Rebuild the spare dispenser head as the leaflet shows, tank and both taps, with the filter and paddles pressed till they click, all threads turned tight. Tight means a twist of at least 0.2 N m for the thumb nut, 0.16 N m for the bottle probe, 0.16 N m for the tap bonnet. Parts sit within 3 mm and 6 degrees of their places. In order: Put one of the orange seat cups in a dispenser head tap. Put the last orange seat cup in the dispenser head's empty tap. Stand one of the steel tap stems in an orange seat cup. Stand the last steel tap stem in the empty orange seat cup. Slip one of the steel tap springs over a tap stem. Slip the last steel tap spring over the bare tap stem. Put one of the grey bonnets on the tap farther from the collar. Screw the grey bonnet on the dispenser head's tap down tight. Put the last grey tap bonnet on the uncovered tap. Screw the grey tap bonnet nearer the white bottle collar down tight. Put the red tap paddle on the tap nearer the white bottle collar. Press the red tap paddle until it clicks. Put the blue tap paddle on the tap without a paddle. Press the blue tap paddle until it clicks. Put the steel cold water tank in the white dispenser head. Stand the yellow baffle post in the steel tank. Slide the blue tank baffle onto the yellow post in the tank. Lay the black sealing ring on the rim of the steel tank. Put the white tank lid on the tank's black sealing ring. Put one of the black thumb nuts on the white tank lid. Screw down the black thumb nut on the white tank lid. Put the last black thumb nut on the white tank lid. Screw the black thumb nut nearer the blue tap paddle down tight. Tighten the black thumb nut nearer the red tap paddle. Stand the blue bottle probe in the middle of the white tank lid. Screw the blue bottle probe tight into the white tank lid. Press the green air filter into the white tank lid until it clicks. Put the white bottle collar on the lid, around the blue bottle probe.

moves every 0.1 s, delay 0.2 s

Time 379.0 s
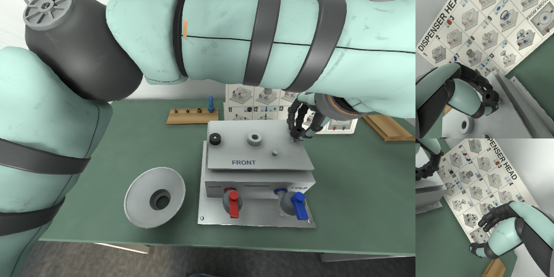C549 R588540306500600500472500596031t513517604i520561605m506561605e627526225 L543557306500600499503499400019t512477604i520446605m505445605e469511291

L499502499
L499504498
L499504498
L499503498
L499502499
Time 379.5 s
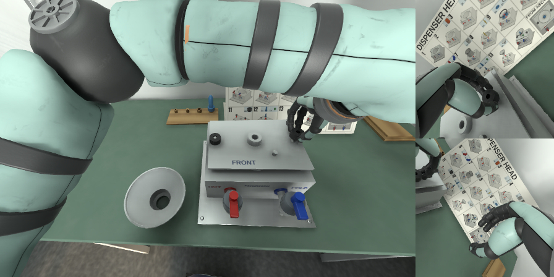C549 R588540306500600500472500596031t513517604i520561605m506561605e627526225 L543559306500600499503499400019t512477604i520446605m505445605e469511291

L499501499
L498500499
hold
hold
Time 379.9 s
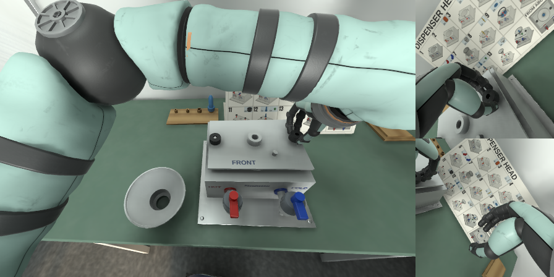C549 R588540306500600500472500596031t513517604i520561605m506561605e627526225 L543560306500600499503499400019t512477604i520446605m505445605e469512292

hold
L499501500
L499503500501504500500t500488497m500506498
L499502499501523500500
L499500500500542500500
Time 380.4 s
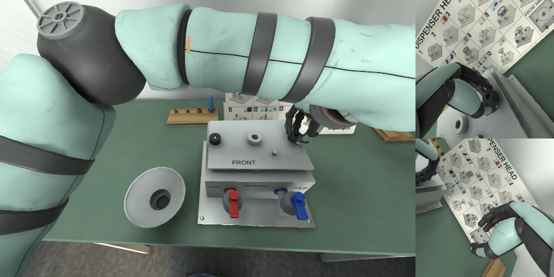C548 R588540306500600501472500596031t513517604i520561605m506561605e627526225 L543561306500600500500500400019t512477604i520446605m505446605e468513292

L498500500500551500500
L498500500500554500500e471555520
L499500500500554500500
L498500500500554499500
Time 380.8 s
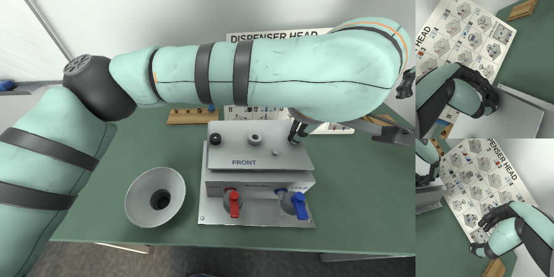C549 R588540306500600501472500596031t513517604i520561605m506561605e627526225 L543561306499600500434499424019t512477604i520446605m505446605e456531302

L498500500500554499500
L499500500499554499500
L499500500499553499500e518521496
L499500500500554499500
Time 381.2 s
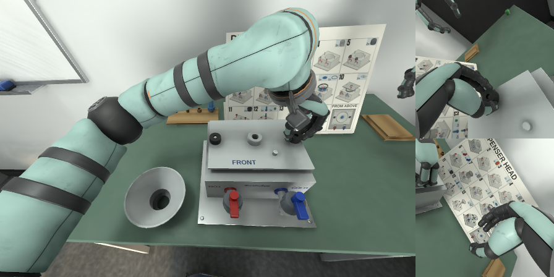C549 R588540306500600501472500596031t513517604i520561605m506561605e627526225 L543561306499600500400499496019t513477604i520446605m505446605e453546303

L499500500500554500500
L499500500500550500500t499491498i500505499m500504499
L499500500500532499500t500497500i500502500m500501500
L499500500500509500500t500501500i500499500m500499500
